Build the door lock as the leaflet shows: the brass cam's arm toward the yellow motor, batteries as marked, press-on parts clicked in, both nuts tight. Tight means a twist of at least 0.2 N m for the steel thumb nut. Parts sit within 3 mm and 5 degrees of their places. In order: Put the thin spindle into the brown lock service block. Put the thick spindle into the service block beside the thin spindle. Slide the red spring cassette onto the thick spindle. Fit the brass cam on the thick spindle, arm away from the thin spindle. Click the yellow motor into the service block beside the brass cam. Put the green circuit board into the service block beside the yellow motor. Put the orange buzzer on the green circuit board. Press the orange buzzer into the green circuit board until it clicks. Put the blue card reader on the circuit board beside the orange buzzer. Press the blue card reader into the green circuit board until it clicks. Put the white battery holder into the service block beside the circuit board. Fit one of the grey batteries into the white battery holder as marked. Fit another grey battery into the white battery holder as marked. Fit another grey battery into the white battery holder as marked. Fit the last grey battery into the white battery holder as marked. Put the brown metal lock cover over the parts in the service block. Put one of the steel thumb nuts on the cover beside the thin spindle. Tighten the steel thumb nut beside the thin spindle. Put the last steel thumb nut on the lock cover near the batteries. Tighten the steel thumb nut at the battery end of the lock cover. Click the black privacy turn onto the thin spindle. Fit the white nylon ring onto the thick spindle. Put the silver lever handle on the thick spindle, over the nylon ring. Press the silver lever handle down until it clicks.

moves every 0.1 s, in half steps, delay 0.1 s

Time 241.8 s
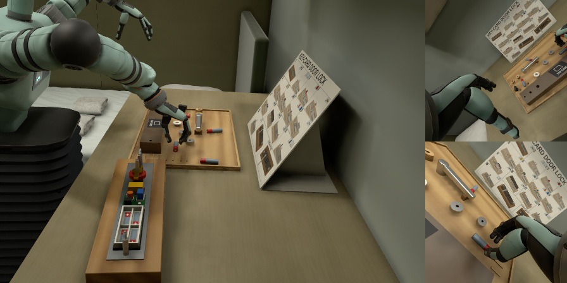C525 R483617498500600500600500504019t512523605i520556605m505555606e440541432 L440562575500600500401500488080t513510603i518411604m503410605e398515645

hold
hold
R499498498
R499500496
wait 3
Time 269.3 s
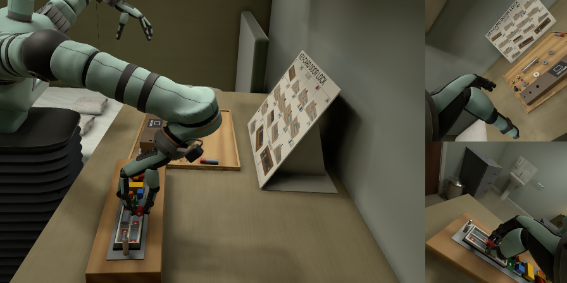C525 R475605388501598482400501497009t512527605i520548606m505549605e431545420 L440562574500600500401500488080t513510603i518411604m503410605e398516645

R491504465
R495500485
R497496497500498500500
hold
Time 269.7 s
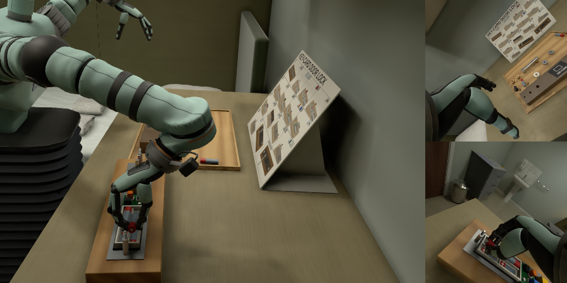C525 R474606383502598482400500494009t512527605i520548606m505549605e431546420 L440562575500600500401500488080t513510603i518411604m503410605e398516645

hold
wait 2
R497496505
hold
R497494505
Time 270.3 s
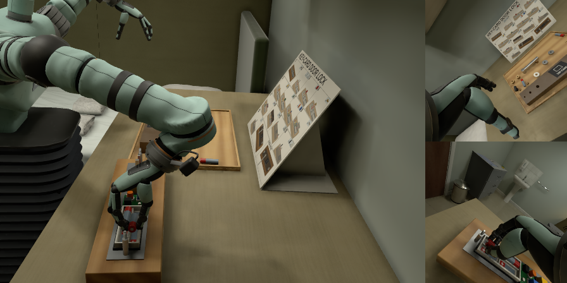C525 R474606383502598482400501494009t512527605i520548606m505549605e431546420 L440562575500600500401500488080t513510603i518411604m503410605e398516645

hold
hold
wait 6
R496508501497500499500
R496518501496500499500
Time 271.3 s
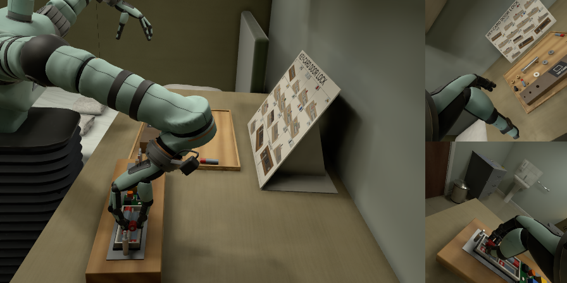C525 R474606384502598482400501494009t512527605i520548606m505549605e431546420 L440562575500600500401500488080t513510603i518411604m503410605e398516645

R496516501
R496512501
R497504503
hold
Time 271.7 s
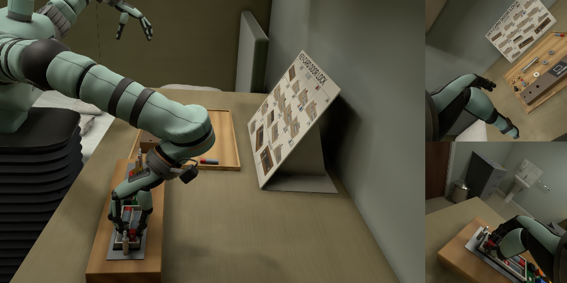C525 R474610383502598480400500494009t513527605i520548606m505549605e431548419 L440562575500600500401500488080t513510603i518411604m503410605e398516645

hold
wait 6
Rt501506499i499497499m500497499
Rt501500500i500499500m500499500
Rt500499500i500501500m500501500
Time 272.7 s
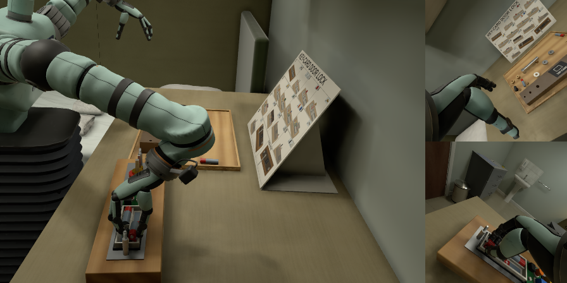C525 R474610384502598480400501494010t513526605i520549606m505549605e431548419 L440562575500600500401500488080t513510603i518411604m503410605e398516645

R499498503t500498500i500502500m500502500
Rt500498500i500502500m500503500
Rt500497500i500503500m500503500
Rt499494500i500506500m500505500
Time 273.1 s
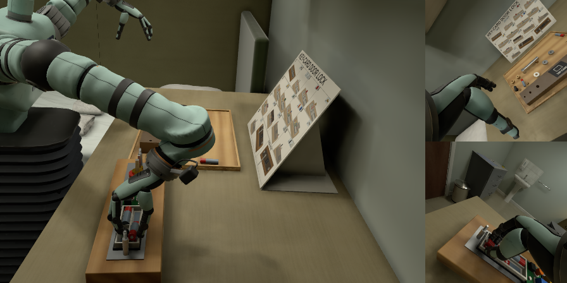C525 R474610384502598480400501494015t513525605i520552606m505552605e431548420 L440562575500600500401500488080t513510603i518411604m503410605e398516645

Rt499495499i500505499
hold
Rt500501500i500501500
R496488501504500501500t500502500
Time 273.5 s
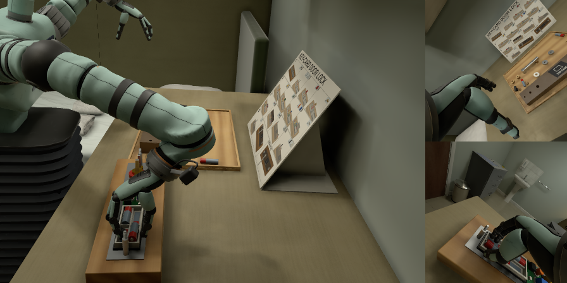C525 R474610384502598480400501494024t512520604i520556605m505556605e431548420 L440562575500600500401500488080t513510603i518411604m503410605e398516645

R497476499515500501500
R497472499524500503500
R497476499526500502500
R497484499520500502500
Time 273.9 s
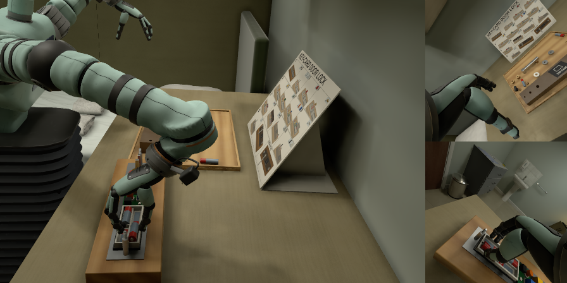C525 R474606383500600496400500494022t512522605i520556606m505556605e434549422 L440562575500600500401500488080t513510603i518411604m503410605e398516645

R497492503509500501500
hold
hold
R494494502
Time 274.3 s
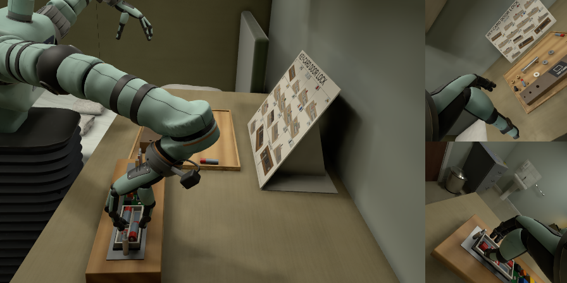C525 R474605383500600500400500494022t513522605i520556606m505556605e436551423 L440562575500600500401500488080t513510603i518411604m503410605e398516645

hold
R497496503
hold
hold
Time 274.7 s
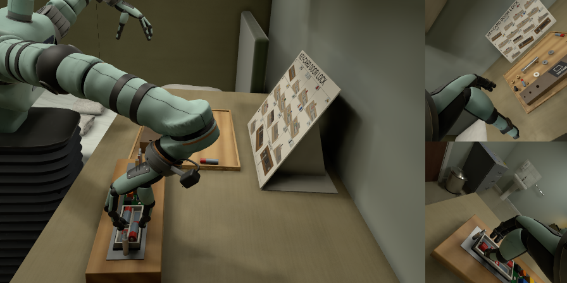C525 R474605383500600500400500494022t513522605i520556606m505556605e436550424 L440562575500600500401500488080t513510603i518411604m503410605e398516645

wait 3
R495496504
hold
hold
R508496506499498498500
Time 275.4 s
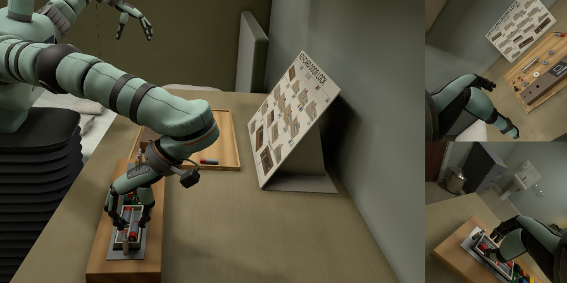C525 R474605383500600500400500494022t513522605i520556606m505556605e435550423 L440562575500600500401500488080t513510603i518411604m503410605e398516645

R520498510501496497500
R516504511502496499500
R509512508
R501512504
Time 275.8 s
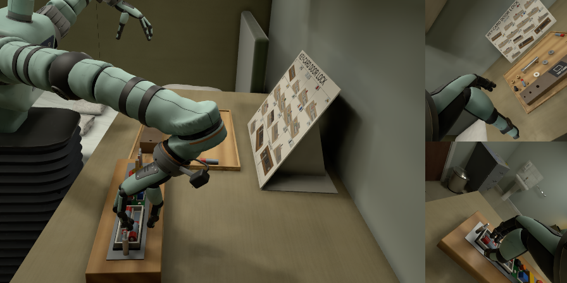C525 R478607385500600501400500492022t513522605i520556606m505556605e441556428 L441562575500600500401500488080t513510603i518411604m503410605e398516645

R496508501
R494506502
R495508504
R497510503
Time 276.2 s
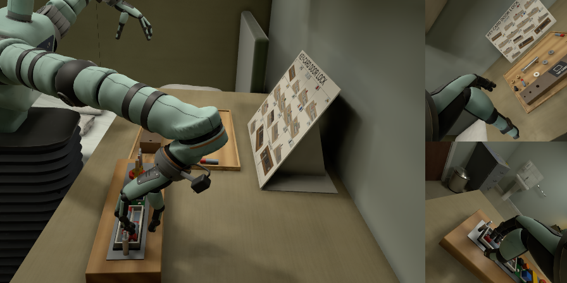C525 R478609385500600500400500492021t513522605i520555605m505556605e441558429 L440562575500600500401500488080t513510603i518411604m503410605e398516645

R497510503
R497510503
R497512503m501500500
Ri500503501
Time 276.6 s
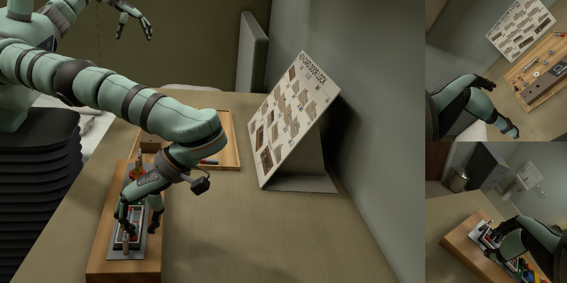C525 R478609385500600500400500492020t513522605i520553605m505555604e441559429 L440562575500600500401500488080t513510603i518411604m503410605e398516645

R501510502i500504501
R501504502i500505501m500502501
R501494502i501505501
R498476501m500502502
